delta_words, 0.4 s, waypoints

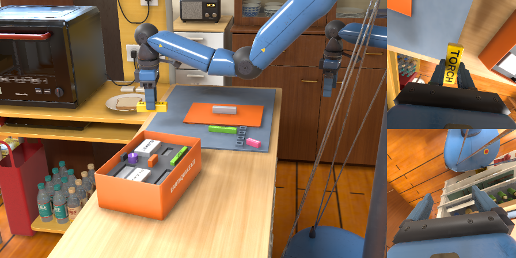R 500 626 1693, 0 100 0, -43 0 -91, 94. L -152 561 1426, 0 100 1, -6 1 -100, 31. Base. Camera 707, -1 42 91, 100 3 0

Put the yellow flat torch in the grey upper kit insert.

R right 0 L left 21 near 126 ccw 28 close 10 B500500500
